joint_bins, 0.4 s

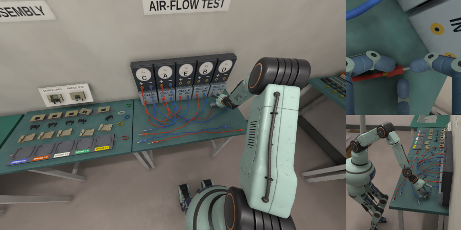R joints 26 44 100 -47 -22 94, 602 -246 24, 69 -7 -72, 26 -90 34, 26, tips 0 -21 131, 16 9 131, -21 12 131. Torso joints 254. Base. Head -10 54. Camera 46 197 693, 58 -10 -81, -17 -98 0

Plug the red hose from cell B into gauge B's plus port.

122 113 132 74 151 186 48 128 125 131 133 131 131 126 129 131 128 128 128 128 128 128
